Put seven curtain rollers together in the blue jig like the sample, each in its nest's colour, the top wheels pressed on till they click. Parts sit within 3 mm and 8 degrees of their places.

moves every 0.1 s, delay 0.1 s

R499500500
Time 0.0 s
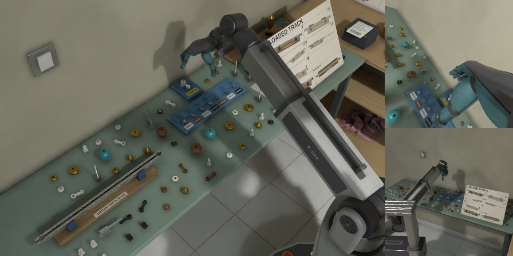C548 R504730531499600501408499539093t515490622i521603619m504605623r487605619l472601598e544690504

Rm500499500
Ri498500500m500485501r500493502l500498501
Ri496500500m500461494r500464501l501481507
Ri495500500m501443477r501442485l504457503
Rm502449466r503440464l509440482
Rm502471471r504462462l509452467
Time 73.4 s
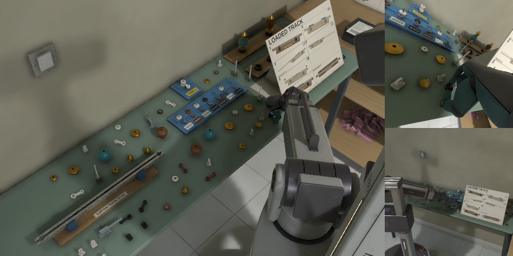C548 R575790531500600500476500597003t517531604i518565604m507534580r492530572l483531564e582733482

R474484518500503500500
R471489521500503500500
R471493523501503500500
R471495524501503500500
R472496526500504500500
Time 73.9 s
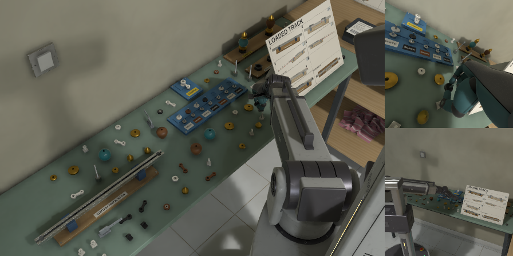C548 R561784542501600500481500598003t517531604i518565604m507534581r492530573l483532565e570727491

R475498527500504500500
R477500528501503500500
R478500530501503500500
R480500532500503500500
R483500532500503500500
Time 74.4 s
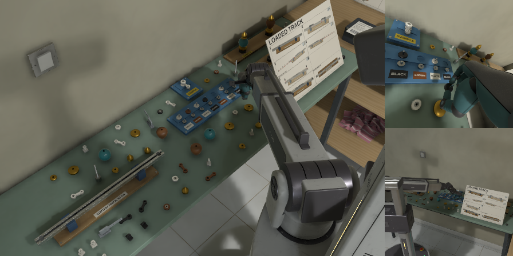C548 R548783558501600500488500599003t517531604i518565604m507534581r492530573l483532565e557727505

R484501533501503500500
R485502534501504500500
R487504533
R488505532501503500500
R490508527
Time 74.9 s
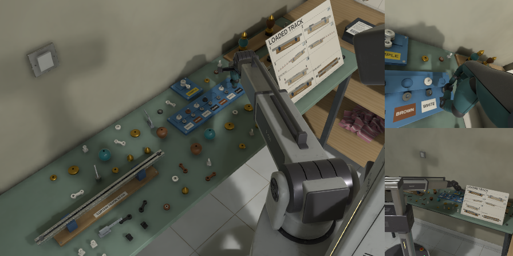C548 R540784577501600500494501600003t517531604i518565604m507534581r492530573l483532565e549729523

R494511516500501500500
R497509508500501500500
R498504502
hold
hold
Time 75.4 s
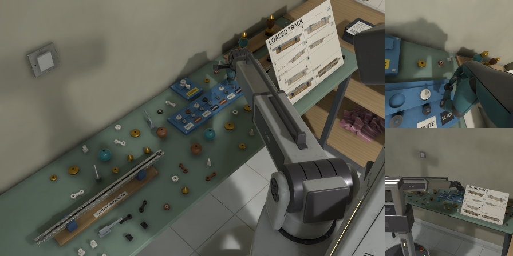C548 R538788583501600500496500600003t517531604i518565604m507534581r492530573l483532565e545733532

hold
R500501499501500500500
R500503498
R500507498
R499510499
R499510500
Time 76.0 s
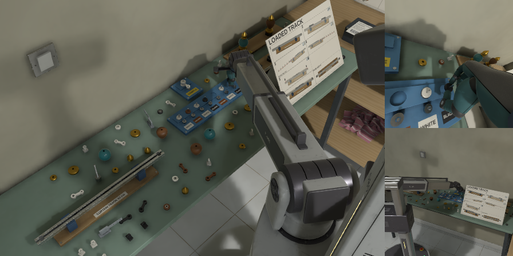C548 R539790583500600501496500600003t517531604i518565604m507534581r492530573l483532565e546734531

R499509500
R499507499
R499505499
hold
R499501500
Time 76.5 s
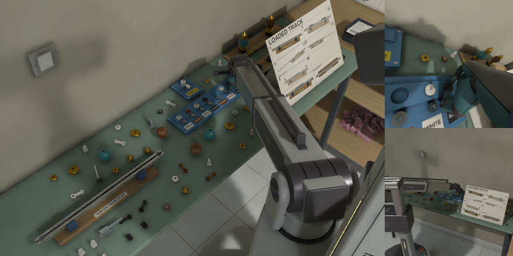C548 R539794583500600501496499600003t517531604i518565604m507534581r492531573l483532565e546738531

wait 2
Ri500499500
Rt500500501i500500501r500500501l500500501
Rt500499500i500501500r500500501l500500501
Rr500500499l500500499
Rt500498500i500502500r500500499l500500499
Rt500498500
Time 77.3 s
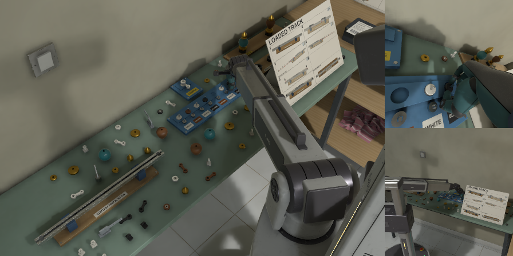C548 R539795583500600501496499600004t517530604i518565604m507534581r492531574l483531565e546738531

Rt500496500i499504501
Ri499505501
hold
Rt499500500i499505501
R499500502t500501500i499505502
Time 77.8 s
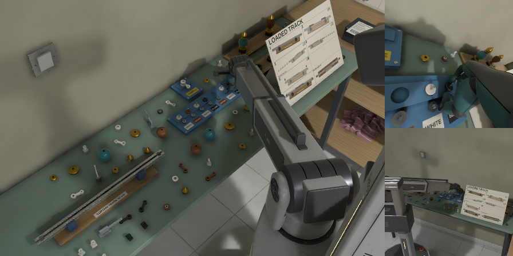C548 R539795582500600501496499600009t517526604i518567603m507534581r492531573l482531565e546738531

R499499505i499505502
R499499506
R499500506
R499499505i500500501
R499497503i500499500
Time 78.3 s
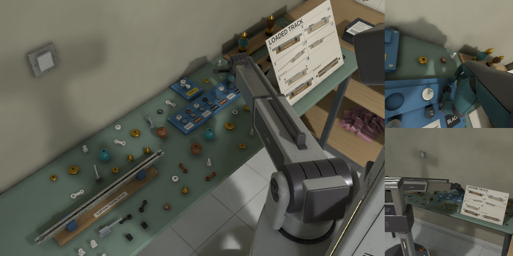C548 R538794585500600500496500600012t517526604i517572605m507534581r492531573l482531565e546738533

R499495501i501497499
R499493498t500502499i501497499
R499490497t500502499i500497499
R499485498t500501500m500501502r500500501l500500502
R496478495500498500500t500499500m500501503r500500503l500501502
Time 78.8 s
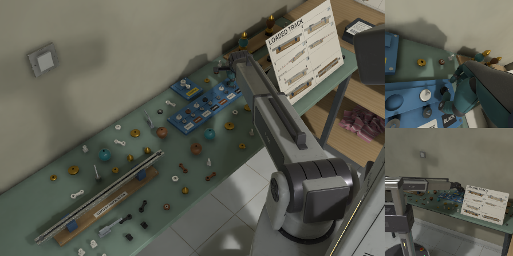C548 R539790585500600501496499600009t517527603i518569605m507534581r492531573l482531565e546735533

R492473486500493500500i500500501r500501503l500501502
R488472474500486500500t500499500m500502504r499501503l500501505
R483476462500479500500
R479483455499475501500t500501500i500499499r500500501l500500503
R477488452499473501500i500499500m499500502
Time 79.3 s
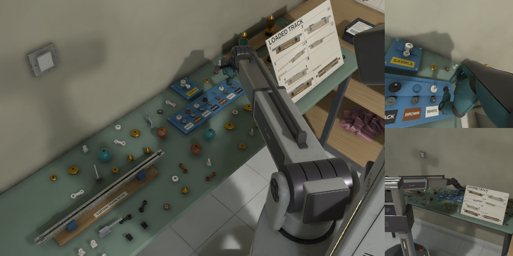C548 R534778574501600501477499597011t517526604i518569605m507536585r491532578l482532569e546724523

R477493452499473500500i500499500m499500501
R476497452499473500500t500501500i500498500m500499498r500499497l501500499
R476499451499473501500i500499500m500501500r500500499l500500501
R476500450499473501500m500500501
R477500450499472500500t500501500r500500501
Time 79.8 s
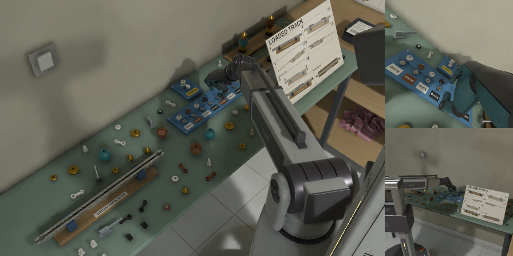C548 R520774545500600501429499570009t517528604i518567605m506536586r492531578l482532570e546720505

R477500451499472500500
R476501450499472501500i500499499
R477501451499473501500i500499500
R476502450498472500500t500501500i500499500m500500499r500500499
R476503450498472500500i500498500m500500497r500499497l501500498
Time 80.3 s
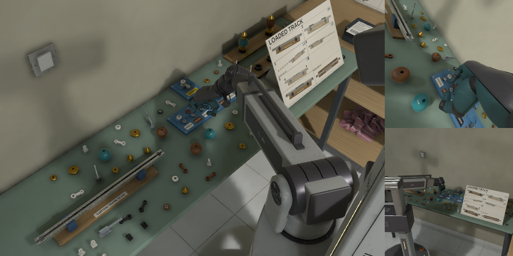C548 R508774517500600502403500525007t517529604i518566605m506536587r492531579l482532571e542719491

R477504451499473500500i500499500m500501500r500500499l500501500
R477506451499473500500
R477510452498473500500i500501500
R478514455498474500500m500500501
R481520460499477500500
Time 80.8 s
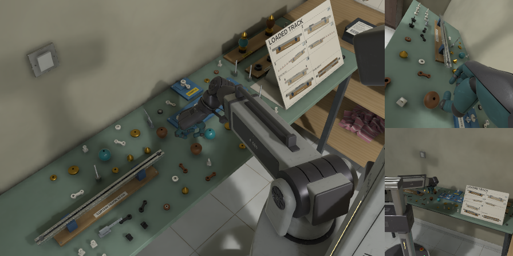C548 R496778491500600501403501474007t517530604i518566605m506537587r492531578l481533570e531721479

R486526470499483500500
R491526482499490500500
R495522493499496500500
R498515498
hold
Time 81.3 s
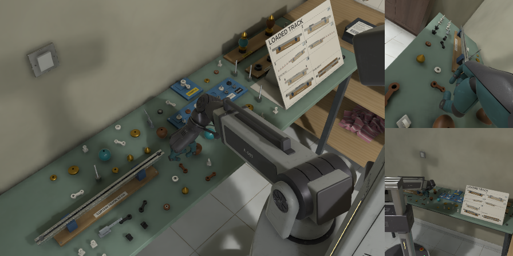C548 R490790479500600501411501454007t517530604i518566605m506536587r492531578l481533570e523731474

hold
hold
R499503497500498500500
R499506493499497500500
R498511493
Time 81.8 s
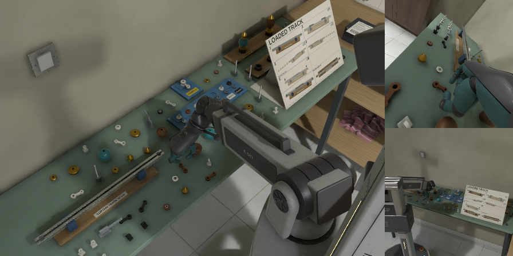C548 R490791478500600500412500452007t517530604i518566605m506536587r492531578l481533570e523733474

R498515495500499500500
R499515498
R499511500
R500506500
R500502500
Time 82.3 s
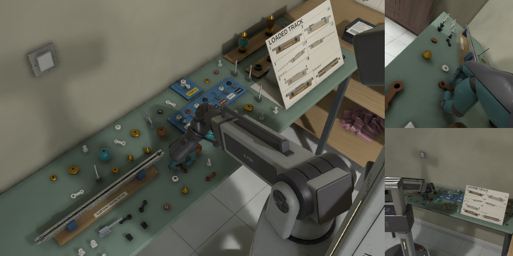C548 R490798476500600500413500451007t517530604i518566605m506536587r492531578l481533570e522738473

hold
Rt500501500i500498500
Rt500505500i500495499
hold
Ri501495499
Ri501495499
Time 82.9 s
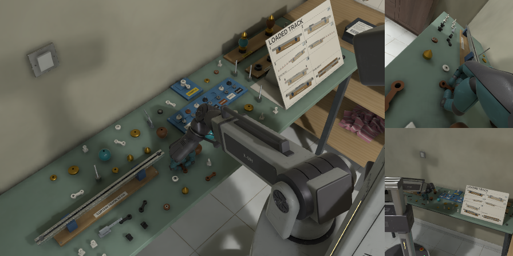C548 R490798476500600500413500451001t517533604i518563605m506536587r492531578l481533570e522738472

Rt500501500
Rt500502500i500496499
Rt500503500i500496499
Rt500504500i500496499
Rt500504500i500496499
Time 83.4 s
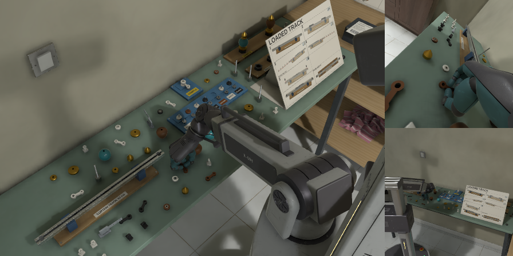C548 R490798476500600500413500451000t517537604i519555603m506536587r492531578l481533570e522738472

R499500500t500502500i500500501
R499498500t501501498i501498498m500499498r500499498l501499499
R499495500i501497498m500498496r500499496l501499497
R499493501t501502499i501496498m500498496l502499496
R499492501t500502499i500497499m500498496r500499496l502499496
Rm500499496r500499496l501500497
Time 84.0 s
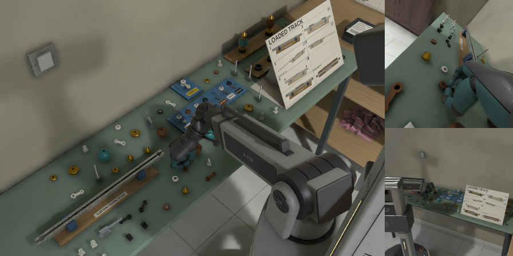C548 R490796476500600500413500451000t518538604i520554603m506535584r492531575l482532567e522737472

Rt500503498r500499496l501500497
R499500500m500500497r500499496
hold
R500499500
R500492501
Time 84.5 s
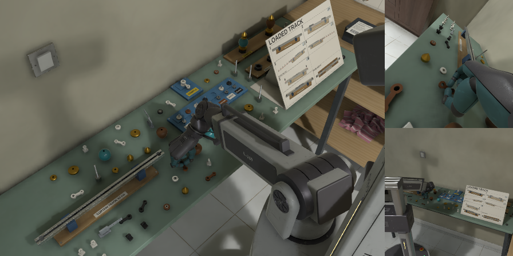C548 R490795476500600500413500451000t518538605i520554603m506534579r492529571l483531563e522736472

R499485504500499500500
R500479512
R501476521500498500500
R502479532500497500500
R503486540499497500500
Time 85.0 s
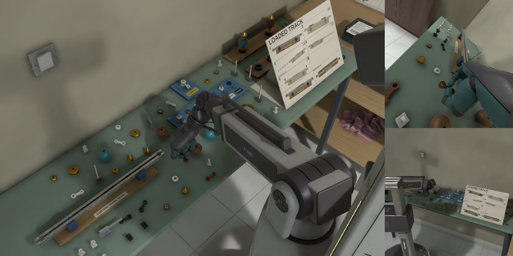C548 R490786481500600500414500449000t518538605i520554603m506534579r492529570l483531563e522728477

R504493543499497500500
R504497545500496500500
R504499545501496500500
R504500544500497500500
R503501544500497499500
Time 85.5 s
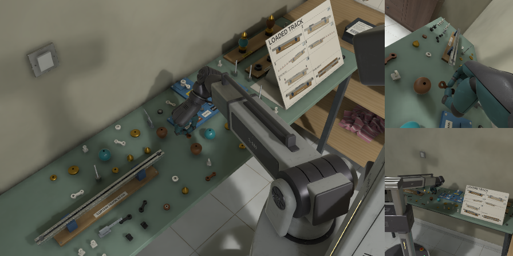C548 R493781502499600500417499444000t518538605i520554603m506534579r492529570l483531563e522726501

R503501545501496499500
R503502544501496500500
R504504544500497500500
R504506539500497500500
R502507533501497500500
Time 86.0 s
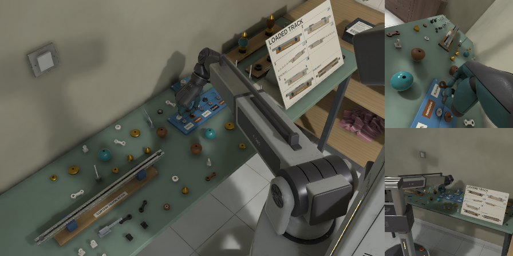C548 R496782529500600499421499438000t518538605i520554603m506534579r492529570l483531563e522728526

R501510522
R500511512500499500500
R500508505
hold
hold
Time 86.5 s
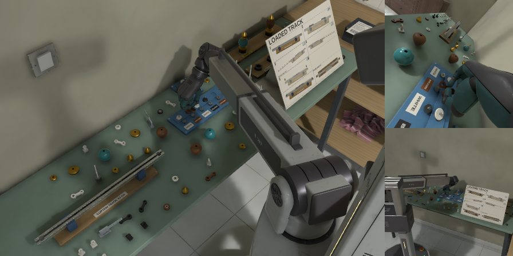C548 R497787540499600499424499435000t518538605i520554603m506534579r492529570l483531563e522732538

hold
R498501500501497499500
R498502500501494499500
R499503500500495499500
R499504500500498500500
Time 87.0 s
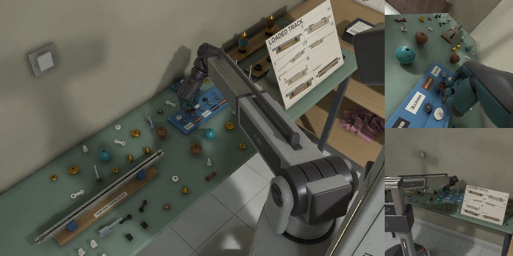C548 R496787540500600500426500433000t518538605i520554603m506534579r492529570l483531563e520732538

R499504499
R499504499
R499505500
R499506500
R499506500
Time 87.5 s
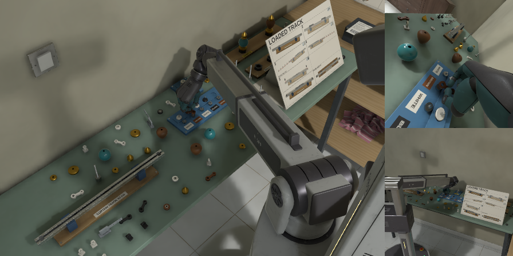C548 R496790540500600500428500431000t518538605i520554603m506534579r492529570l483531563e520735538

R499506500
hold
hold
hold
Rt500502499i500499500r500500499
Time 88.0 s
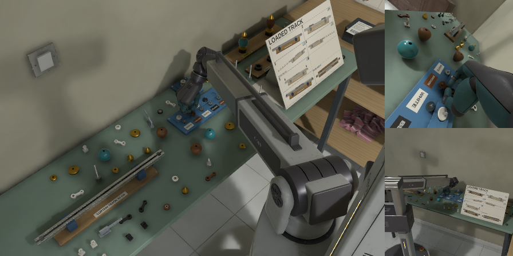C548 R496792540500600500428500431000t518538605i520554603m506534579r492529570l483531563e520737538

Rt500500499i500501500r500500501l499500500
Rt500499500r499500500l499500500
Ri500501500r500500499l501500500
Rt500498500i500502500m500500501r500500501l501500501
Rt500495501i499506501m500501503r500501503l500501502
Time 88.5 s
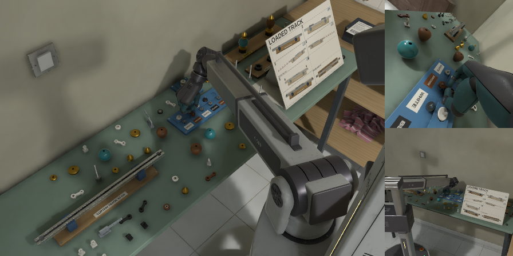C548 R496792540500600500428500431000t518537604i520555603m506534579r492529571l482531563e520736538

Rt500495500i499507502r499502504
Rt500497500m500501503r499502504l500500502
Rt500500499m500501503r500501504l500501505
Rm500501503l500501505
R499496499m500501503r500500502l500501505
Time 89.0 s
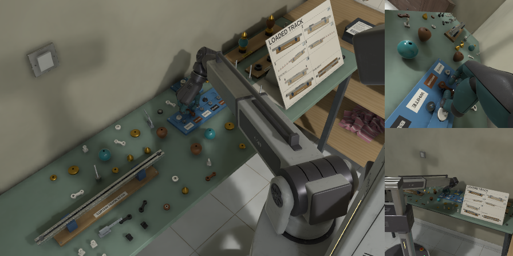C548 R496792540500600500428500431001t518532604i519562605m506535583r491531576l482532566e520736538

R499488499l500500502
R496479498500504500500m500501502
R490470495500512500500l500500501
R483470490500520500500i500501500
R478477486500526499500
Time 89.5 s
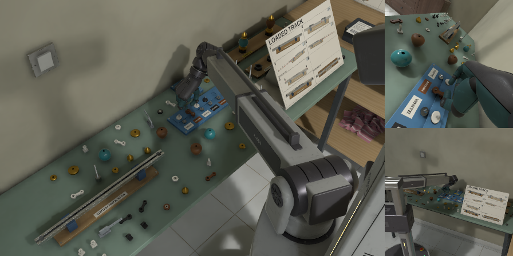C548 R494783539500600500422500437001t518533604i519562605m507536586r491531578l482532570e520729535

R475485485500530500500t500499500
R474491484501531500500
R474495484501532500500i500501500
R474498484501532500500
R474500484501532500500i499501500
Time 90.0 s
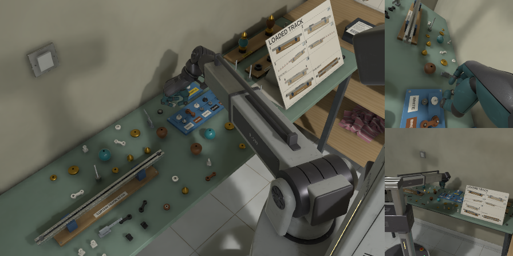C548 R483775532501600500402501482003t518532604i519563605m507537586r491531578l482532570e516721515

R474500485501531501500
R474501484501532501500t500499500
R474501484501532500500i500501500
R474501485501532499500t500499500
R473501485501532500500
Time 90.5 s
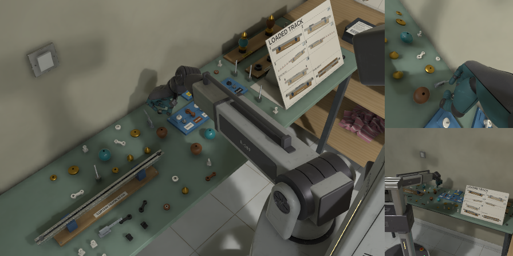C548 R467775522500600500412500547004t518531604i518564605m507537586r491531578l482532570e505720491

R473501484501532500500t500499500i500501500
R474500485501532500500
R474500485501532500500
R474501485501532500500
R474502485501532500500
